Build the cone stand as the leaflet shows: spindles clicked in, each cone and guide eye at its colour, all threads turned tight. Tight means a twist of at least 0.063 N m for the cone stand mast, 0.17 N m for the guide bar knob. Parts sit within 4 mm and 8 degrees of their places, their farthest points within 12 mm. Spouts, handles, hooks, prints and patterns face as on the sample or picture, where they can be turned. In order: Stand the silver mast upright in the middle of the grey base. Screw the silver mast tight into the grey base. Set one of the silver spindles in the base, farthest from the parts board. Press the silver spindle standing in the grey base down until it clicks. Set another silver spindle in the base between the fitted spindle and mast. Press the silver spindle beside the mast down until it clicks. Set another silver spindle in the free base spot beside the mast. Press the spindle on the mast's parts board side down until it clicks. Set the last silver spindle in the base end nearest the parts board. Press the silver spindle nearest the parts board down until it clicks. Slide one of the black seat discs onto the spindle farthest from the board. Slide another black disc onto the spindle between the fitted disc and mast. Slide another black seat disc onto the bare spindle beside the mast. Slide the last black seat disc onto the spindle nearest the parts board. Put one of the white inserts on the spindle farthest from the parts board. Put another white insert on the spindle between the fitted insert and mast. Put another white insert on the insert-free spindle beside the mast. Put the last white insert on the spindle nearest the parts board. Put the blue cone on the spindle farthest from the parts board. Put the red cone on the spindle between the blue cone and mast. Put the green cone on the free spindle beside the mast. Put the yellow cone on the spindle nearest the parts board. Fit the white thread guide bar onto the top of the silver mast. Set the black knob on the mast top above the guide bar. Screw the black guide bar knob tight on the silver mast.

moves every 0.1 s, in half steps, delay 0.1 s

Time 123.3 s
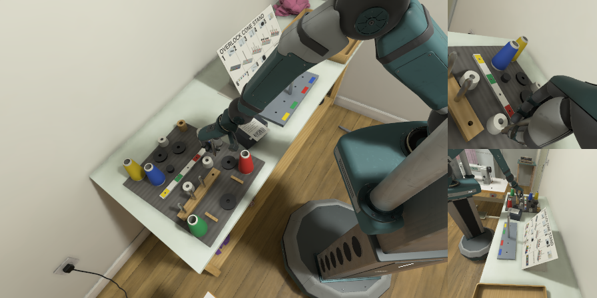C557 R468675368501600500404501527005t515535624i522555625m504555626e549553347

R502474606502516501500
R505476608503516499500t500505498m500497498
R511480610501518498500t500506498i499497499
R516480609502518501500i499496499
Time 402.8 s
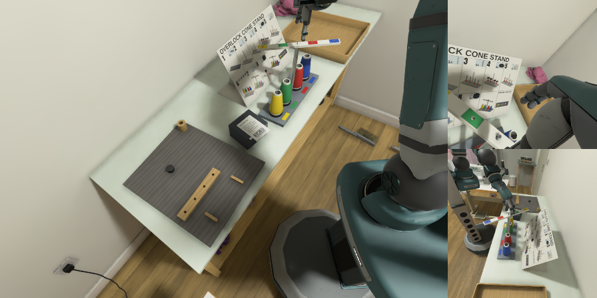C557 R553626456491599506500494600085t515499625i521598626m504600625e571538345

R529508514515494490500
R530526512515494490500
R527538509513496491500
R517540507510498494500
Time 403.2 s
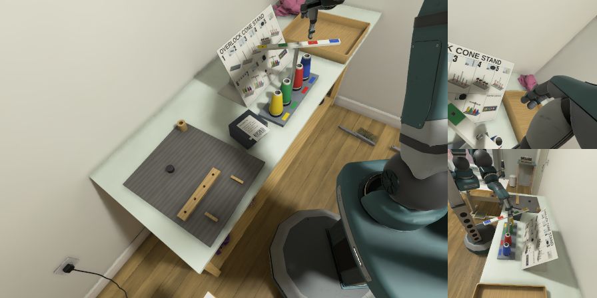C557 R559627459496599516495483598089t515495624i521599625m504600625e573538345

R509536505
R504524501
hold
hold
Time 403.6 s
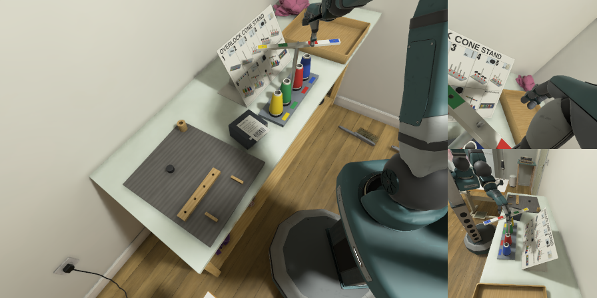C557 R562635461499598521493479598089t515495624i521599625m504600625e573540349

hold
hold
R500508500
R500516500
R500518500
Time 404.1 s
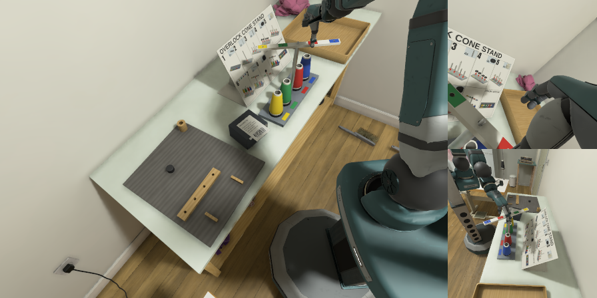C557 R562636460499598521493479598089t515495624i521599625m504600625e573540349

R500516500
R503510505
R507504512
R508502517
